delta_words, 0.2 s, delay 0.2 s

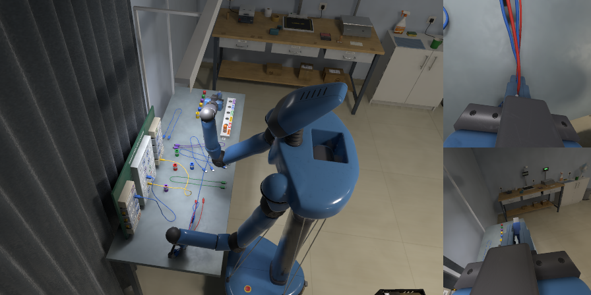R 33 1097 1491, 25 17 95, 97 0 -25, 15. L -129 1669 892, 19 94 28, 83 0 -55, 6. Base. Camera 1686, 3 71 70, 100 -5 0

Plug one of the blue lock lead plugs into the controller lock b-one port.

R right 8 down 14 away 71 tipaway 3 cw 6 tipright 1 close 15 L right 0 tipaway 0 close 6 B500500500
